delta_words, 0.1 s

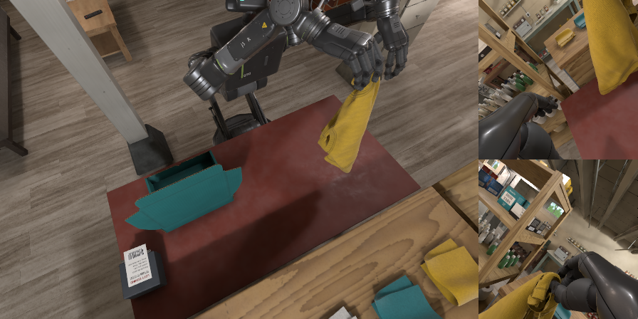R 255 399 417, 44 82 -36, 64 -57 -51, 0, tips 24 57 119, 21 72 125, 6 44 123, -12 55 122, -27 57 110. L 411 550 637, 0 100 0, -44 0 90, 96, tips 15 12 123, 21 -106 124, 4 -106 125, -13 -107 122, -28 -104 102. Base. Camera 932, -4 88 48, 100 5 0

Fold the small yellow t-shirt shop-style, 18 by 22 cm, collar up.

R right 0t496519488i500484496m499493496r500500500l500500500 L tipaway 0 B500500500
